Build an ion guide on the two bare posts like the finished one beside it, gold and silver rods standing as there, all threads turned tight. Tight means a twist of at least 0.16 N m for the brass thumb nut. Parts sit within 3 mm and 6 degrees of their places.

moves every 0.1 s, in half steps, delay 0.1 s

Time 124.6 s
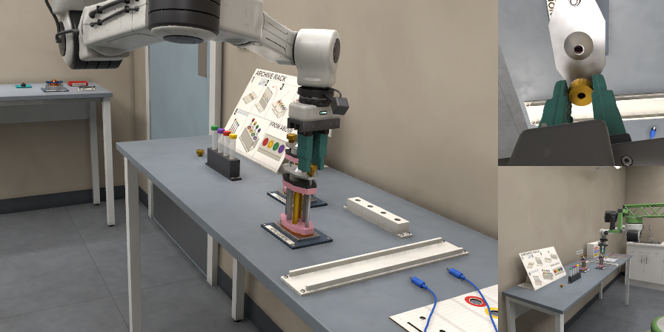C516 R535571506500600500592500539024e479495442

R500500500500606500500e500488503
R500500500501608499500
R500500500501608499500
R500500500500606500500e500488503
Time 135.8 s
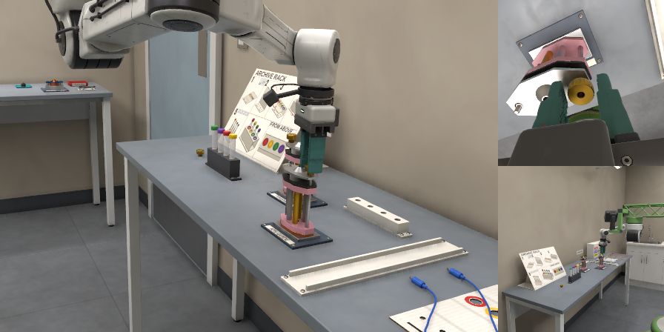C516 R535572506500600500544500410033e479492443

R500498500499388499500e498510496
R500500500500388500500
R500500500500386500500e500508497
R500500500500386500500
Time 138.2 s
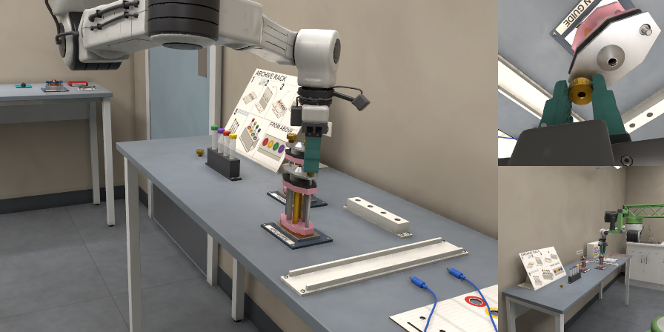C516 R535571506500600500529500596024e479498442

R500500500500606500500
R500500500500606500500e502488504
R500500500500608500500
R500500500500608500500
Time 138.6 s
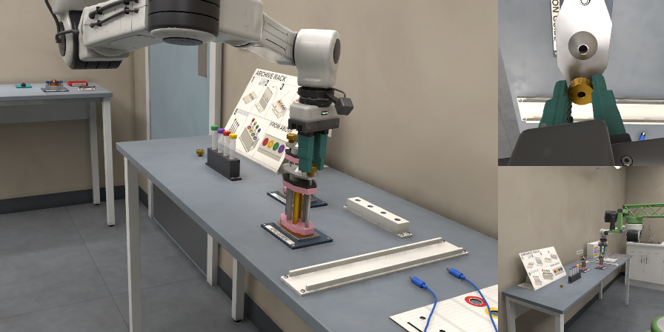C516 R535572506500600500588500548024e479496442

R500500500500606500500e500494500
R500500500500606500500e500486503
R500500500500606500500
R500500500500606500500e500490503
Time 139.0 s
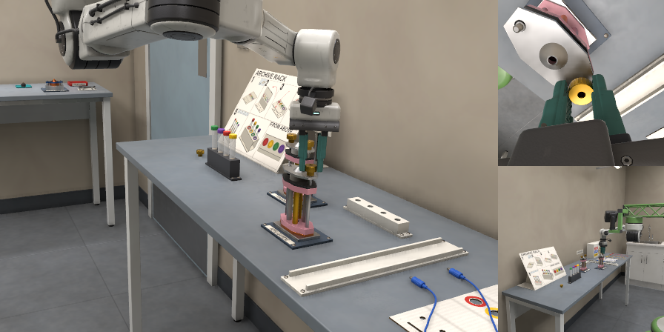C516 R535572506500600500596500473024e479494443

R500500500500608500500
R500500500500608500500e502488504
R500500500500606500500
R500500500500606500500
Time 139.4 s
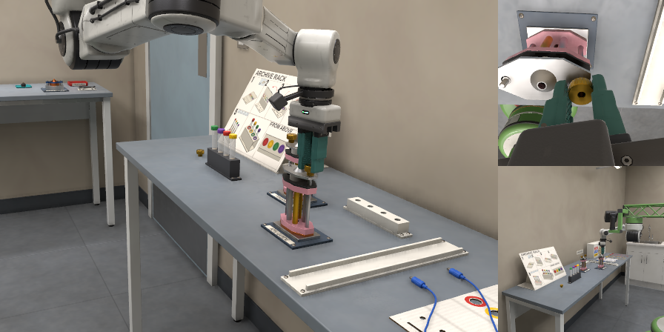C516 R535572506500600500550500413024e479492443

R500500500500606500500e500488503
R500498500500608500500
R500498500500608500500
R500498500500606500500e500486506
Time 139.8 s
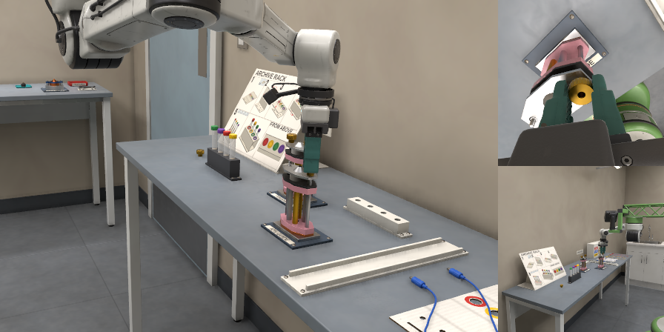C516 R535572506500600500474500403024e479490444

R500498500500606500500
R500498500500606500500
R500498500500608500500e500488503
R500498500500608500500
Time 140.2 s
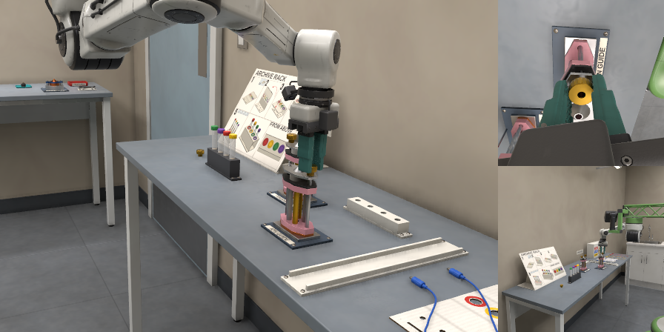C516 R535572506500600500414500449024e479487445

R500498500500606500500e500484506
R500498500500600500500
R500498500500564500500
hold
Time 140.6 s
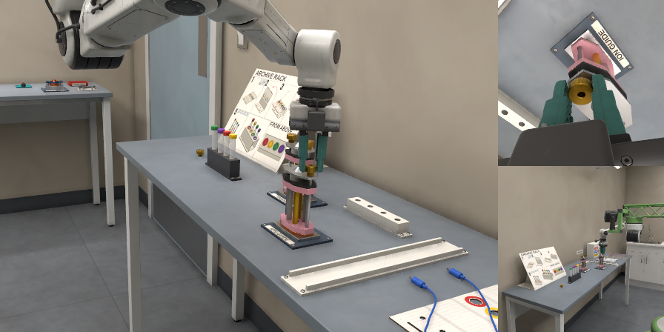C516 R535572506500600500401500512024e480485446

R499498499500504500500
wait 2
R500498500500500500510
R500498500500500500508
hold
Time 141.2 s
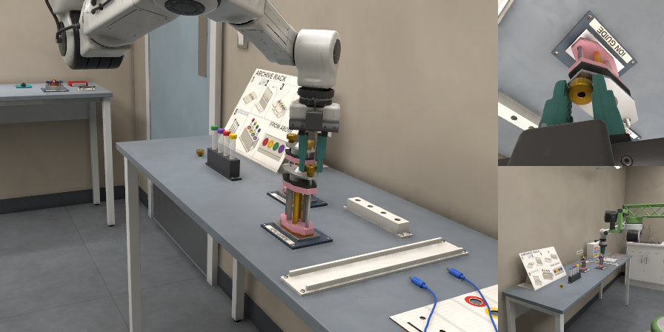C516 R535572506500600500401500514024e479485446

hold
hold
hold
R499500499500476500500e500500500
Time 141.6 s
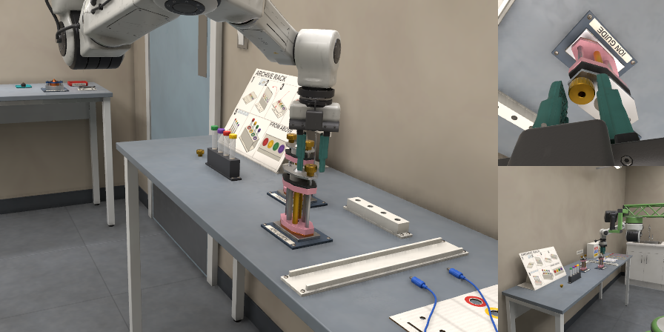C516 R535571506500600500401500514032e479485446

R499500499500432500500
R500500500500400500500e500508497
R500500500500388500500
R500498500500386500500
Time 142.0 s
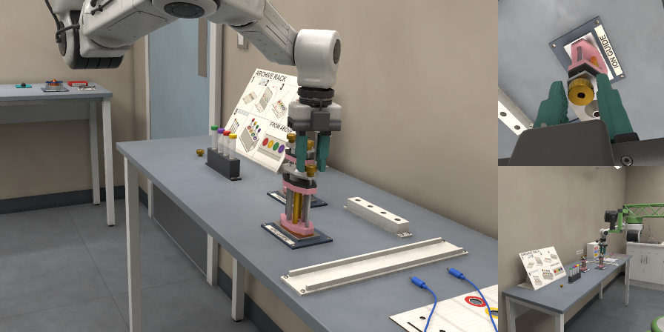C516 R535572506500600500407500463032e479487445

R500500500500388500500e500514494
R499500501500388500500
R499500501500388500500e500508497
R500500500500386500500
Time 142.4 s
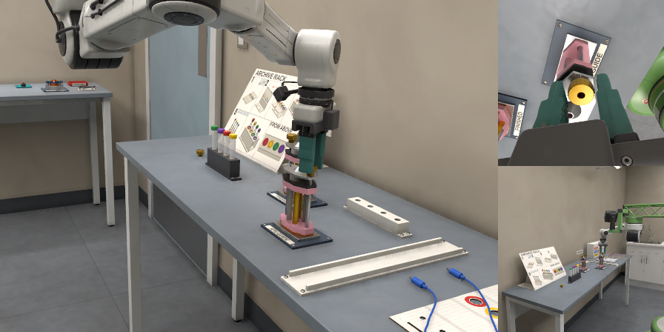C516 R535572506500600500464500407032e479490444

R500498500500386500500e498508496
R500500500500388500500
R500500500500388500500e498508496
R500500500500388500500
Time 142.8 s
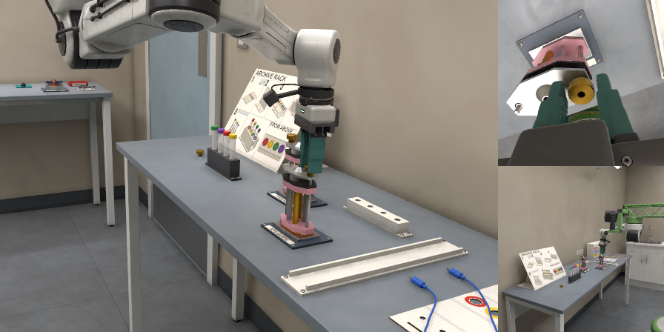C516 R535572506500600500544500410032e479492443

R500498500500388500500e498510496
R500500500500386500500
R500500500500386500500e500504500
R500500500500388500500
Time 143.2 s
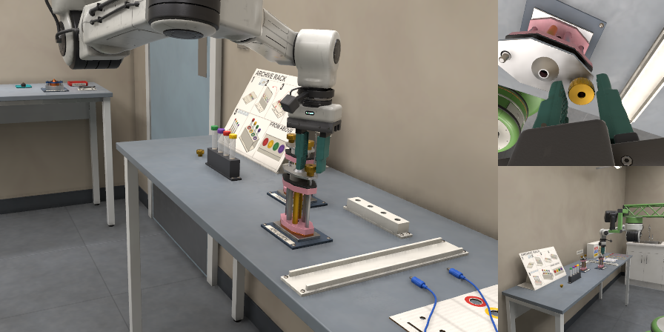C516 R535572506500600500596500471032e479494443

R500498500500388500500
R500498500501388499500e497510495
R500500500501388499500
R500500500499386499500e501502501
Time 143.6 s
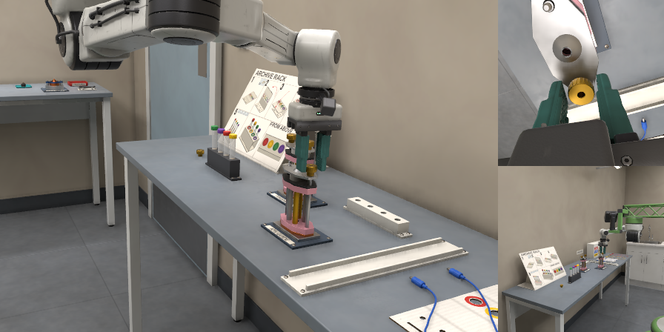C516 R535571506500600500587500550032e479496442

R500500500499386499500
R497500500500388500500
R499500499500388500500e498510496
R500500500500388500500
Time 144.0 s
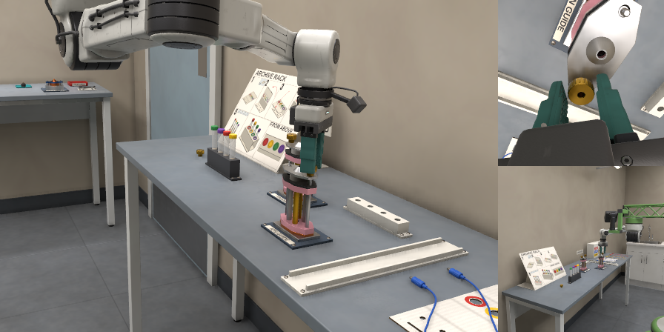C516 R535572506500600500522500597032e479498441

R500500500500386500500e501500501
R500500500500406500468
R500498500500438500500
R500498500500468500500
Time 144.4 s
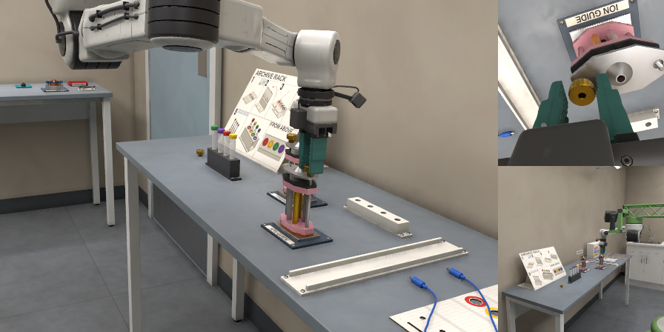C516 R535572506500600500452500588032e479499441

R500500500
R500500500500522500500
R500500500500566500500e499496499
R500500500500598500500
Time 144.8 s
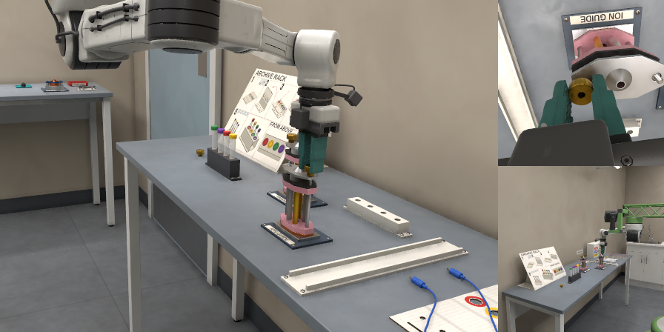C516 R535572506500600500455500589024e479499441

R500500500500608500500e500488503
R500500500500610500500
R500500500500610500500
R500500500500608500500e499494499
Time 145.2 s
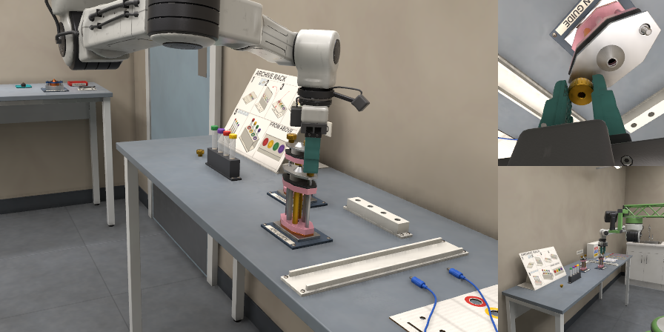C516 R535572506500600500531500595024e479498442

R500500500500608500500
R500500500500610500500e502486504
R500500500500610500500
R500500500500608500500
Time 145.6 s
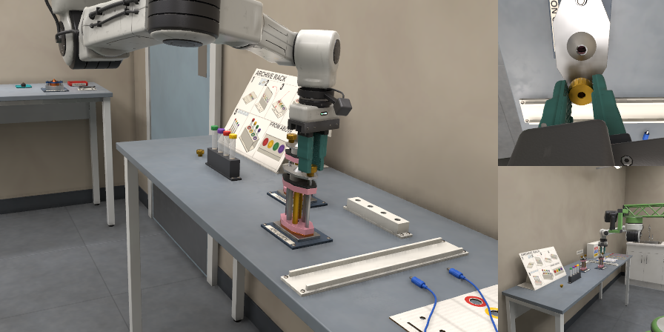C516 R535572506500600500590500545024e479495442

R500500500500608500500e500490503
R500500500500610500500
R500500500500610500500
R500498500500610500500e500494500
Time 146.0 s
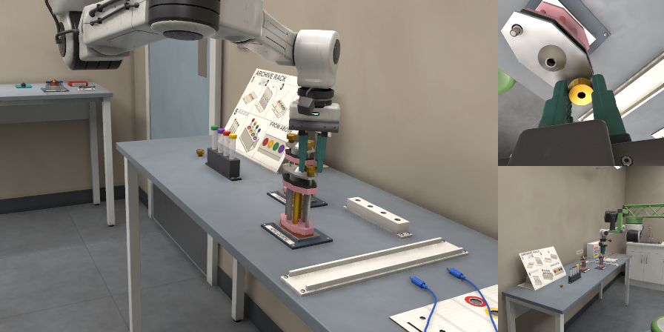C516 R535572506500600500595500468024e479494443

R500498500500608500500e500486503
R500498500500608500500
R500498500500610500500e499490501
R500498500500610500500
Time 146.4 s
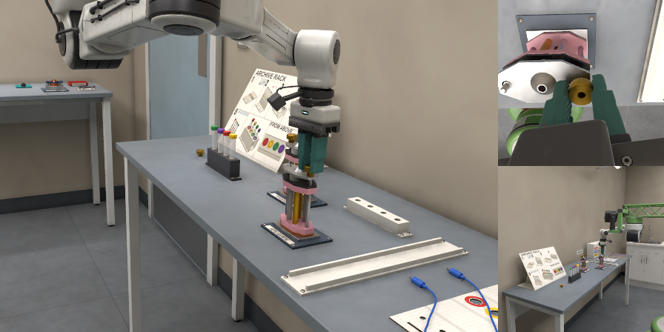C516 R535572506500600500543500410024e479492443

R500498500500610500500e499488501
R500498500500608500500e500482506
R500498500500608500500
R500498500500598500500
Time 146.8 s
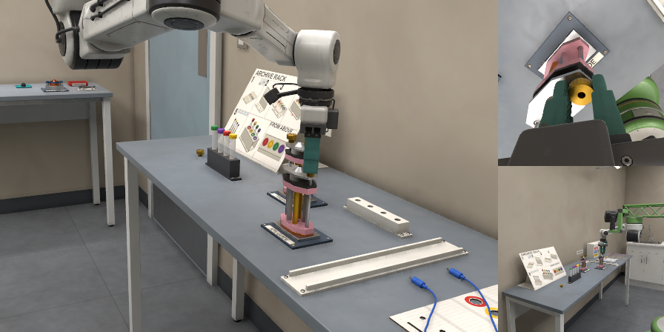C516 R535572506500600500466500406024e479489444

R500498500500580500500e499490501
R500498500500562500500
R500498500500546500500
R500498500500536500500
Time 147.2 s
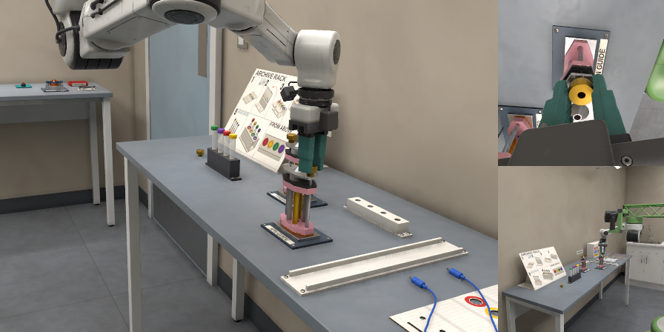C516 R535572506500600500422500437024e479488445

R500498500500526500500
R500498500500518500500
hold
hold
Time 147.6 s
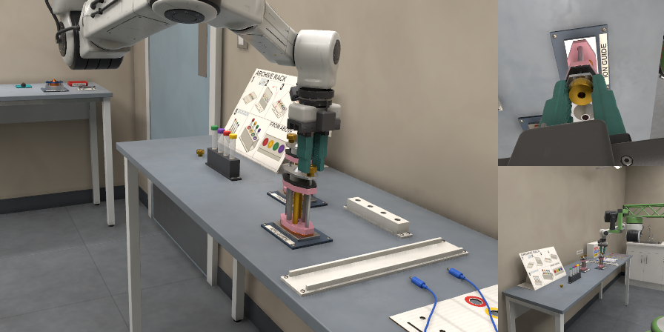C516 R535572506500600500413500450024e479488445

hold
R500498500500502500512
hold
hold
hold
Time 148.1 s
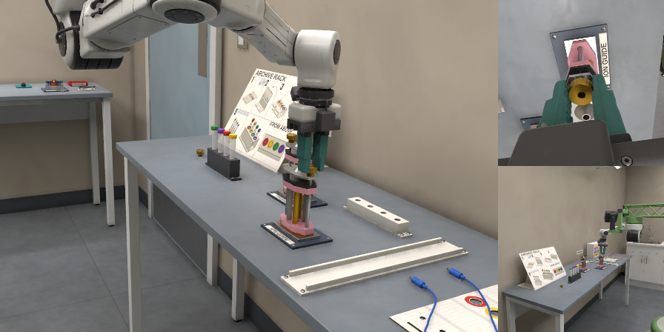C516 R535572506500600500413500451033e479488445

hold
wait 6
R499502499
hold
hold
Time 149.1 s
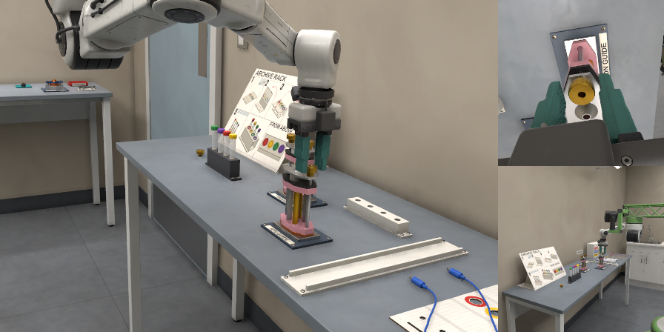C516 R535572506500600500413500451036e479488444

hold
R497474506500498500500e496478504
R494450516500494500506e495464509
R480450546500484500500e507466517
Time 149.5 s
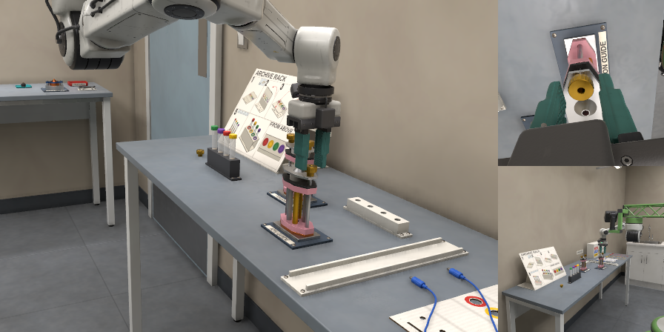C516 R534567507500600500414500449036e479484445

R467468578500474500500e525498520
R459486597500468500500e542526525
R456500603500466500500
R458504604500464500500
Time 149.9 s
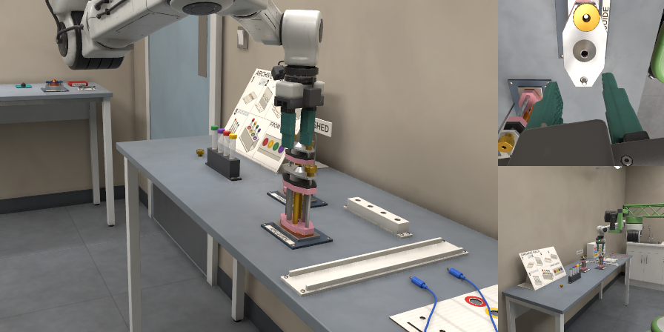C516 R526563525500600500427500432042e486486451

R458506604500464500500
R456506603501466501500e559504566
R455506604501466501500e558502573
R455506604500464500500e558504582
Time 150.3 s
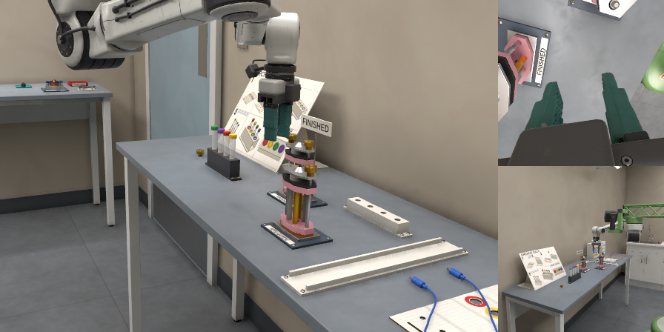C516 R517564547500600500446500416042e499487465

R458506604500464500500e557510589
R458506604500466500500e553512591
R456506603500466500500e546510598
R456506603501466501500e540510603
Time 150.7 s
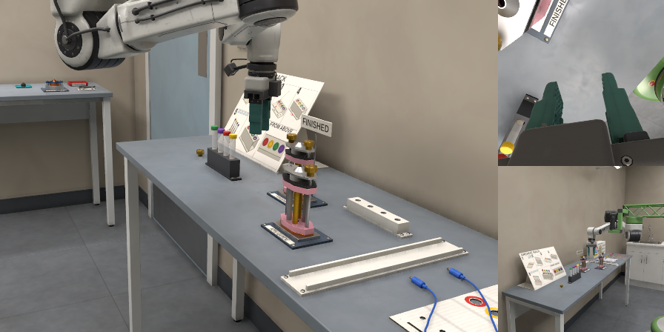C516 R507566569500600499470499405042e510489486

R456506603501464501500e533508607
R456506603501464499500
R456506603501466499500
R458504604500466500500
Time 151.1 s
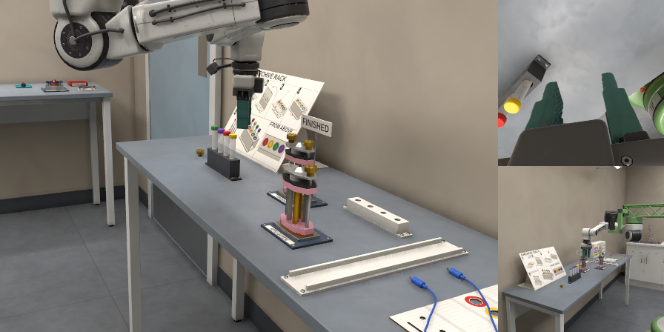C516 R498567591500600500495500400042e516492509

R458504604501466501500
R456506603501464501500e498514611
R456506603501464499500e489510611
R455506604501466499500e482510610
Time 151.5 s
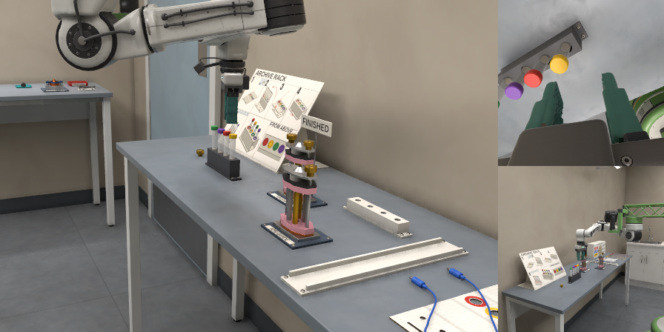C516 R488569613500600500521500402042e516495533

R456506603500466500500
R456504603500464500500
R456506603500464500500
R458506604503466500500e456516600
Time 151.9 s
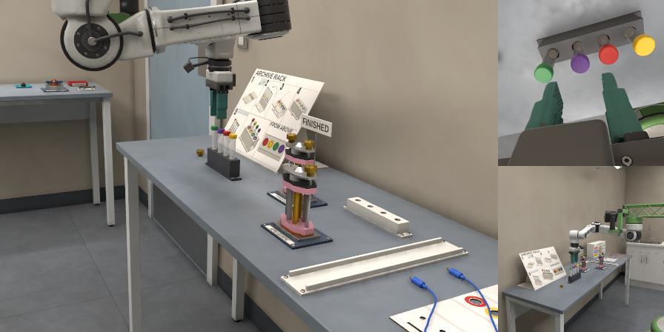C516 R479570635500600499545499411042e509499556

R458506604503466500500e450514595
R457510601501466499500e444520592
R457522599500466500500e437526591
R464544588500470500500
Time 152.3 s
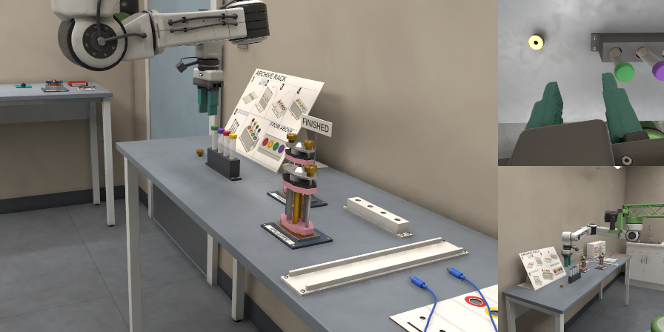C516 R470573657500600499566500425042e497504576

R470566575501474499500
R480586549503484500500
R489594528503492500500e472556528
R499582510e484544515
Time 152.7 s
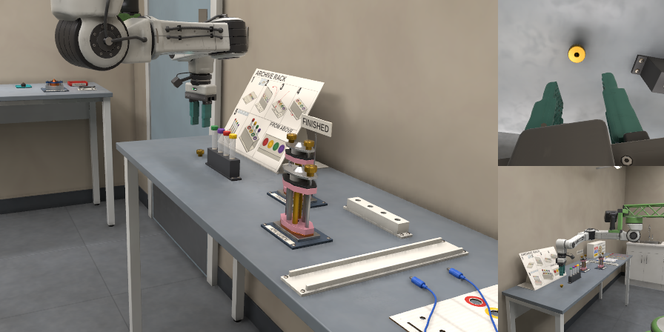C516 R465589668500600500576500434042e487515587

R500562503
R501538499
R500524497500500500500
R501508499
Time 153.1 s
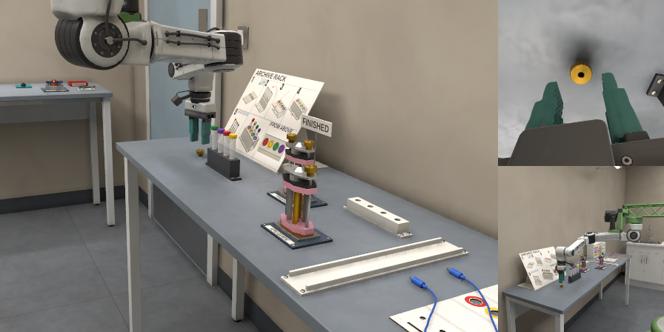C516 R465599669500600500576500435042e485521587

hold
hold
hold
R500514503
R500530503
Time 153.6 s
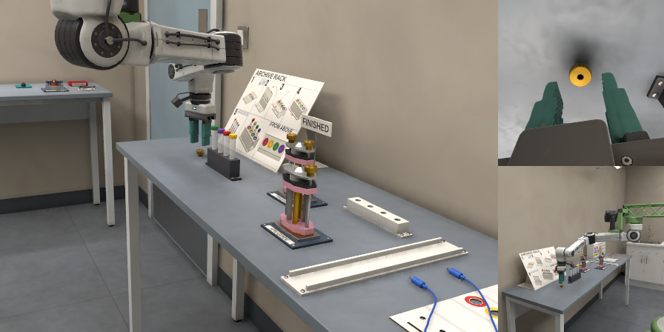C516 R465600669500600500576500435042e485521587

R500536503
R500530500500500500460
R500520500500500500460
R500512500500500500460
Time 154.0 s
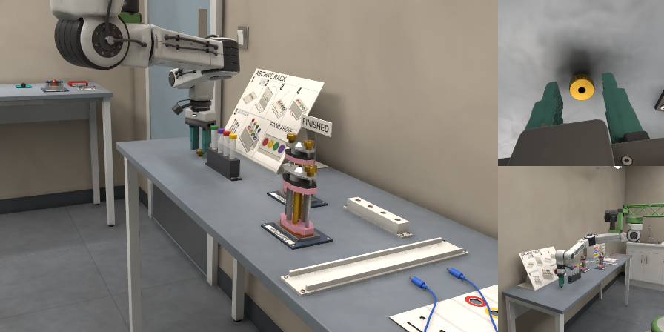C516 R465606669500600500576500435042e484526588

hold
R500500500500500500464
hold
hold
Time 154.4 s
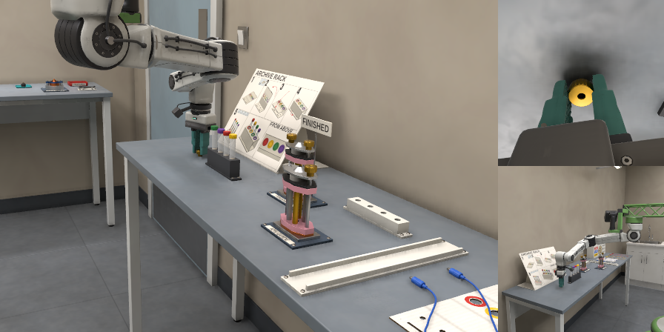C516 R465608669500600500576500435024e483526588

hold
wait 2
R499472499e507478498
R499442499e511460499
R500412500e515446492
